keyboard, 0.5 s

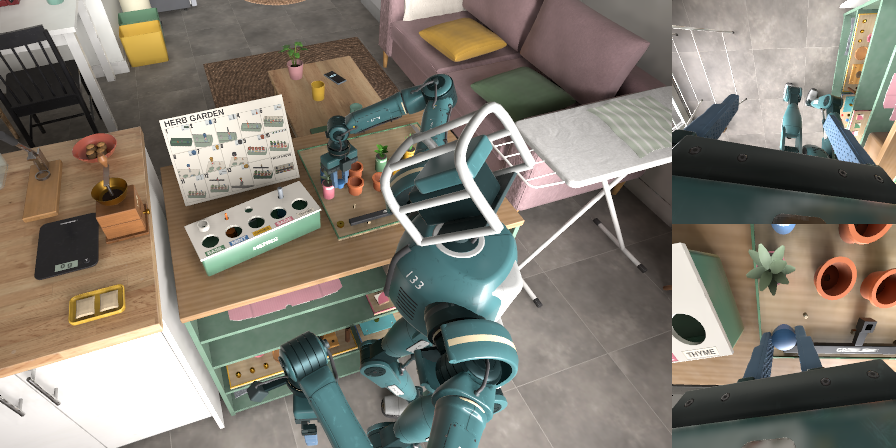R -4 1038 1112, 2 100 0, 83 -1 56, 29. L -61 879 325, 0 100 0, -7 0 100, 110. Base. Camera 1174, -1 75 67, 100 2 0

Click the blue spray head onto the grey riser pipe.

R> a131 r35 s20 x29
